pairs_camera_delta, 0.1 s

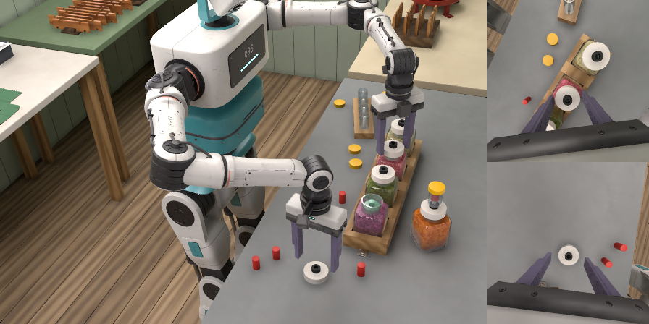R 173 228 1391, 8 79 60, -84 -27 47, 82. L 409 -43 1608, 8 79 60, 95 -24 19, 68. Base. Camera 1096, -8 -79 -61

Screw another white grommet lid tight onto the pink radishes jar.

R: position x=+0 y=+0 z=+0 | L: position x=+0 y=+1 z=+1 rotation rx=-0.4 ry=-4.2 rz=-3.2 | base forward=+0 left=+0 turn_left=+0.0
